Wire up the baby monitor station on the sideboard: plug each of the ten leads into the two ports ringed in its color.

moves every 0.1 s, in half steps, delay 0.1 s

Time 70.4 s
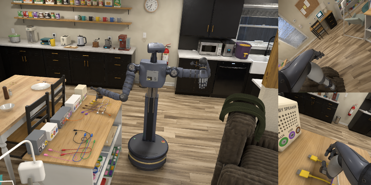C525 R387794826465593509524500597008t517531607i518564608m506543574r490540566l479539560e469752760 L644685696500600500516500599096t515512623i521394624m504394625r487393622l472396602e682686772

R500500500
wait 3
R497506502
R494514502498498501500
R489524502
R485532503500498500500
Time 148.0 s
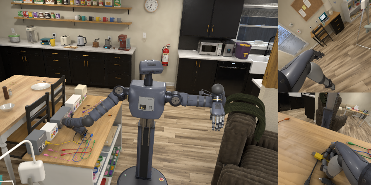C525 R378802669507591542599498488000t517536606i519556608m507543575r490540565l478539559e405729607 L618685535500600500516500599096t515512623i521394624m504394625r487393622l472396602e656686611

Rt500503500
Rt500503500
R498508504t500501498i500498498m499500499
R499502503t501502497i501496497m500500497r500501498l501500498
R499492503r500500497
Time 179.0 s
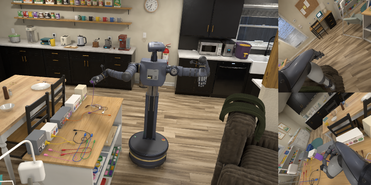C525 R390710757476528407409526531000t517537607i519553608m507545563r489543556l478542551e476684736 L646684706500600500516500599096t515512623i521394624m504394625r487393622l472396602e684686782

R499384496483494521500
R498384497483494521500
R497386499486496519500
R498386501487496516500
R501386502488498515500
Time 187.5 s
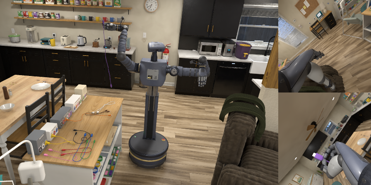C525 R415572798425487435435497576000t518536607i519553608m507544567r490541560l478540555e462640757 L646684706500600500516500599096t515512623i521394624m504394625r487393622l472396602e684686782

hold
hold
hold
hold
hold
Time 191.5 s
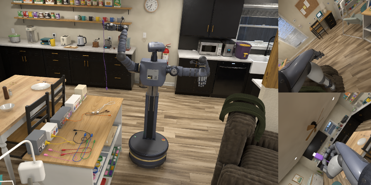C525 R415572798425487435435497576000t518537606i519553608m507544567r490541560l478540555e462640757 L646684706500600500516500599096t515512623i521394624m504394625r487393622l472396602e684686782

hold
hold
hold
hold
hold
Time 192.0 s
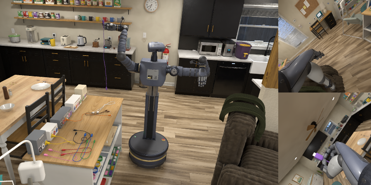C525 R415572798425487435435497576000t518537606i519553608m507544567r490541560l478540555e462640757 L646684706500600500516500599096t515512623i521394624m504394625r487393622l472396602e684686782

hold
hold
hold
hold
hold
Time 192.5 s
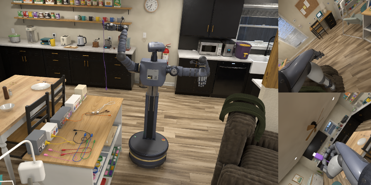C525 R415572798425487435435497576000t518537606i519553608m507544567r490541560l478540555e462640757 L646684706500600500516500599096t515512623i521394624m504394625r487393622l472396602e684686782

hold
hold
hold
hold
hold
B501500500
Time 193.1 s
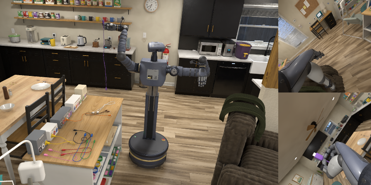C525 R415572798425487435435497576000t518537606i519553608m507544567r490541560l478540555e462640757 L646684706500600500516500599096t515512623i521394624m504394625r487393622l472396602e684686782

B510500501
B525500502
B539500504
R495502474502500499500 B544500504
B539500504
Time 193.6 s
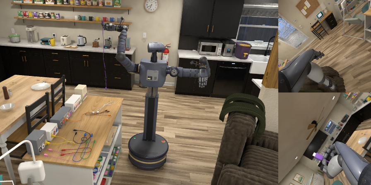C525 R414572787426487434434497575000t518537606i519553608m507544567r490541560l478540555e461640747 L645684697500600499515501599096t515512623i521394624m504394625r487393622l472396602e683686774

B525500503
hold
hold
hold
hold
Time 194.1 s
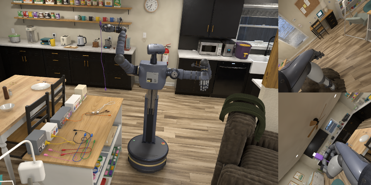C525 R412572775426487434434497575000t518537606i519553608m507544567r490541560l478540555e460639736 L644685687500600500515500599096t515512623i521394624m504394625r487393622l472396602e682687764

hold
hold
hold
hold
hold
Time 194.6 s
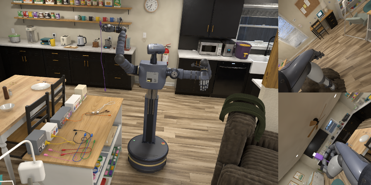C525 R412572773426488434434496575000t518537606i519553608m507544567r490541560l478540555e460640736 L644685686500600501515499599096t515512623i521394624m504394625r487393622l472396602e682686764

hold
R499500498
Rt500502499i500497498
hold
hold
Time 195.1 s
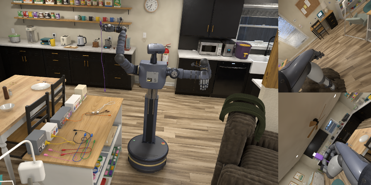C525 R412572775426487434434497575000t518537606i519553608m507544567r490541560l478540555e460640736 L644685687500600500515500599096t515512623i521394624m504394625r487393622l472396602e682686764

hold
hold
hold
hold
hold
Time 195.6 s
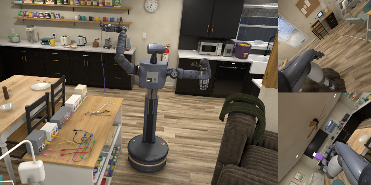C525 R412572776426487434434497575000t518536606i519553608m507544567r490541560l478540555e460640736 L644684688500600500515500599096t515512623i521394624m504394625r487393622l472396602e682686764

hold
hold
hold
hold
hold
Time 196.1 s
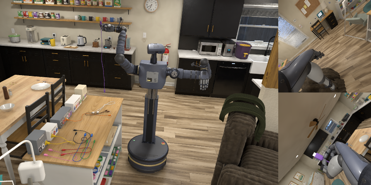C525 R412572776426487434434497575000t518536606i519553608m507544567r490541560l478540555e460640736 L644684688500600500515500599096t515512623i521394624m504394625r487393622l472396602e682686764

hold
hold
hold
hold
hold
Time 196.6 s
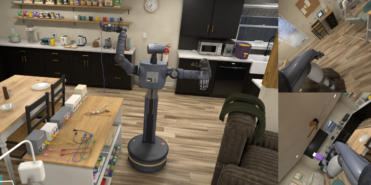C525 R412572776426487434434497575000t518536606i519553608m507544567r490541560l478540555e460640736 L644684688500600500515500599096t515512623i521394624m504394625r487393622l472396602e682686764

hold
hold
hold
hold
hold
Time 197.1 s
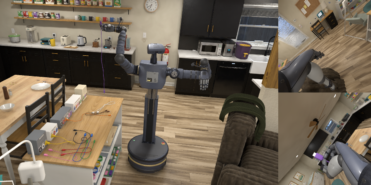C525 R412572776426487434434497575000t518536606i519553608m507544567r490541560l478540555e460640736 L644685688500600500515500599096t515512623i521394624m504394625r487393622l472396602e682686764

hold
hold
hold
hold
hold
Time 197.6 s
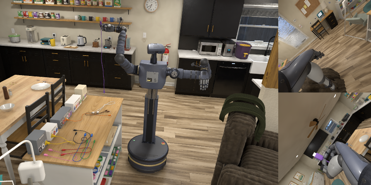C525 R412572776426487434434497575000t518536606i519553608m507544567r490541560l478540555e460640736 L644684688500600500515500599096t515512623i521394624m504394625r487393622l472396602e682686764

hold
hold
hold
R495502489502496499500
R491506472503492501500
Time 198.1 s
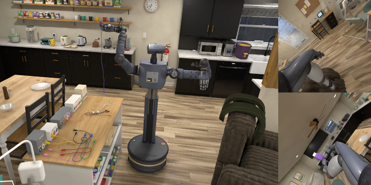C525 R412572776426487434434497575000t518536606i519553608m507544567r490541560l478540555e460640736 L644684688500600500515500599096t515512623i521394624m504394625r487393622l472396602e682686764

R482510447506484501500
R475516426507476500500
R470524404511470498500
R469532396511468498500e493540478
R469538391511466498500e478548481
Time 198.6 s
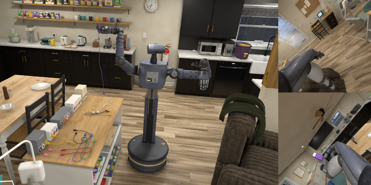C525 R407577756441492420420493560000t518536606i519553608m507544567r490541560l478540555e462645731 L644684688500600500515500599096t515512623i521394624m504394625r487393622l472396602e682686764

R470546393509466496500e486550478
R473554393508466494500e502546474
R479560396509468492500e511546473
R483566401508470490500
R486570406508472490500
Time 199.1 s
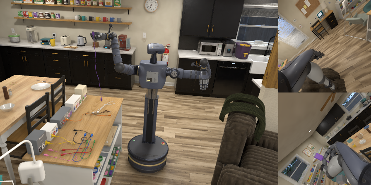C525 R402591727467502406406493533000t518536606i519553608m507544567r490541560l478540555e461657725 L644684688500600500515500599096t515512623i521394624m504394625r487393622l472396602e682686764

R486578413507474488500
R485586423506476487500
R484594436505480485500
R482598452506486484500
R481600474505494482500
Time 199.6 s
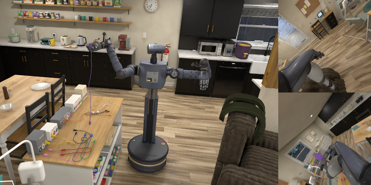C525 R399614706489509401401504511000t518536606i519553608m507544567r490541560l478540555e465671719 L644684687500600500515500599096t515512623i521394624m504394625r487393622l472396602e682686764

R477602498502500482500
R472602523502508482500
R469600540504514481500
R467596555504520481500
R468594564507524481500
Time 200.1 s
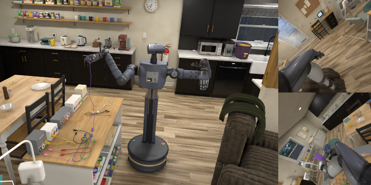C525 R392641710486514402403520517000t518536606i519553608m507544567r490541560l478540555e466687717 L644684687500600500515500599096t515512623i521394624m504394625r487393622l472396602e682686764

R471590569510526482500i501496498
R472588574511528481500t500503499l501501499
R473588575511528481500i501495497m500500499r500500499e478548514
R476588576514528481500t500504498m500500498r500501498e476550518
R480588578516530480500t500504498i501496497l500500499e481550518
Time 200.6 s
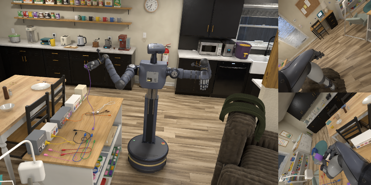C525 R383666729466526410415533542000t518536607i519552608m507544567r490541559l479541554e462699720 L644684687500600500515500599096t515512623i521394624m504394625r487393622l472396602e682686764

R484586578516530480500t500505498e487542516
R487586578516528480500l500500499e492534513
R489586577517528479500m500500499e493534512
R491586578519528478500r500500499e489542517
R494584578519528478500e487546523
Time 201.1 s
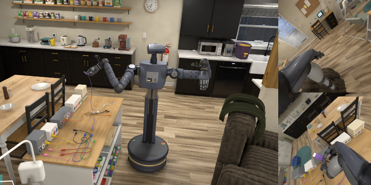C525 R379690751450546426436539567000t517536607i520552608m507544565r490542558l478541553e458710724 L644685688500600500515500599096t515512623i521394624m504394625r487393622l472396602e682686764

R495584580519528478500e488544525
R498584580519526478500e489546527
R501584581521526477500e488546529
R501584581521526477500e489546531
R502584583520524475500e489542531
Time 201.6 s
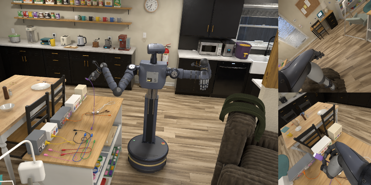C525 R378713773447568449463535586000t517536607i520552608m507544565r490542557l478541552e455723730 L644685688500600500515500599096t515512623i521394624m504394625r487393622l472396602e682686764

R502584583520522475500e492544534
R503584584519522478500e493544536
R503586584519522478500i500497499e495544537
R505586583517520479500i500496498e494540538
R504584582517518479500t501505497e493538540
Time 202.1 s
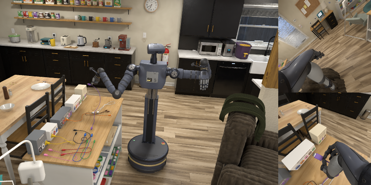C525 R378737796455585473488525596000t517536607i519552608m507544565r490542557l478541552e453734739 L644684688500600500515500599096t515512623i521394624m504394625r487393622l472396602e682686764

R502584583516516480500
R502584583514514481500t501503499i501497499
R501586581510514482500t500503499
R500586579508512483500
R500584577507510486500
